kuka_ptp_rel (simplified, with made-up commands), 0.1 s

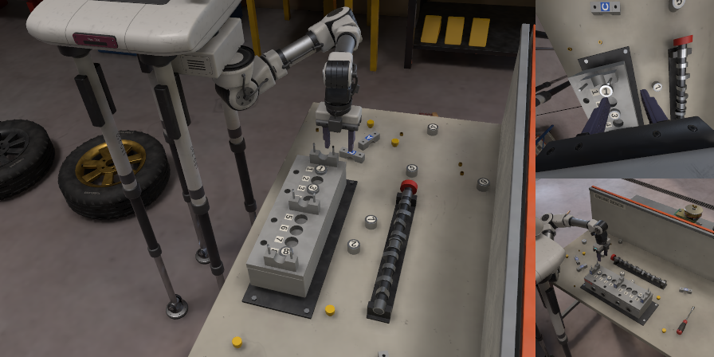R joints -49 103 70 127 67 97 8, 577 -107 1034, -1 0 -100, 100 1 -1, 54. Torso joints 621. Base. Camera 891 -1220 1997, -32 66 -68, 93 34 -11

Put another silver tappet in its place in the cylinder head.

PTP_REL {A1 -3.06, A2 0.50, A3 1.13, A4 -1.10, A5 0.46, A6 -0.75, A7 4.39}
